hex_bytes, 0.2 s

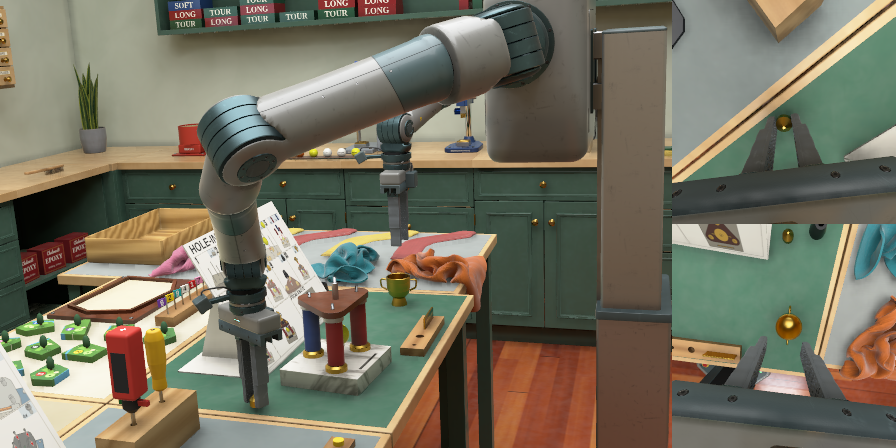R 122 474 1917, 0 100 0, 33 0 94, 52. L -180 620 1389, 0 100 0, -65 0 76, 24. Base. Camera 642, -1 22 98, 100 6 0

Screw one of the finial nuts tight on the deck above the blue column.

80080080080080080097178382A5CE8047FF7D6FFF800800800
